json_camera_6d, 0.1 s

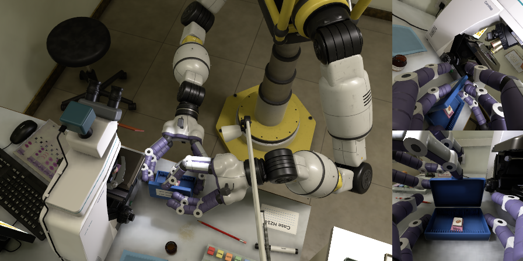R -77 175 1326, -17 92 -36, -98 -15 10, 163, tips 29 -94 235, 29 94 235, -29 80 237, -29 -81 237. L -71 186 1215, -94 24 24, -29 -94 -18, 31, tips 29 29 234, 29 -28 234, -29 -29 234, -29 29 235. Camera 1274, -1 -51 -86
{"right": {"position": [-0.077, 0.175, 1.326], "rotation": [-0.038, -0.367, -0.930, -0.984, -0.147, 0.098], "gripper": 0.163, "thumb": [0.029, -0.094, 0.235], "index": [0.029, 0.094, 0.235], "middle": [-0.029, 0.080, 0.237], "ring": [-0.029, -0.081, 0.237]}, "left": {"position": [-0.071, 0.186, 1.215], "rotation": [-0.179, 0.242, -0.954, -0.291, -0.939, -0.183], "gripper": 0.031, "thumb": [0.029, 0.029, 0.234], "index": [0.029, -0.028, 0.234], "middle": [-0.029, -0.029, 0.234], "ring": [-0.029, 0.029, 0.235]}}

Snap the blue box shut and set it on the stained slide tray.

{"right": {"position": [-0.077, 0.175, 1.326], "rotation": [-0.038, -0.367, -0.929, -0.984, -0.146, 0.098], "gripper": 0.163, "thumb": [0.029, -0.094, 0.235], "index": [0.029, 0.095, 0.235], "middle": [-0.029, 0.066, 0.237], "ring": [-0.029, -0.067, 0.238]}, "left": {"position": [-0.078, 0.168, 1.228], "rotation": [-0.294, 0.181, -0.938, -0.231, -0.966, -0.114], "gripper": 0.031, "thumb": [0.029, 0.028, 0.234], "index": [0.029, -0.028, 0.234], "middle": [-0.029, -0.029, 0.235], "ring": [-0.029, 0.029, 0.234]}}
